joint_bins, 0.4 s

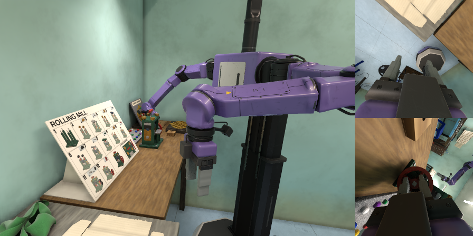R joints 79 76 52 75 141 90 -110, 374 -391 59, -5 88 -46, -62 33 71, 28. L joints 85 80 83 113 -66 -96 63, 436 367 157, 0 1 -100, 0 -100 -1, 65. Torso joints 818. Base. Camera 646 793 452, -32 -91 -25, -95 32 4

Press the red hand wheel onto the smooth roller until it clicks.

129 130 127 125 124 134 125 38 128 128 128 128 128 128 128 176 128 128 128 128
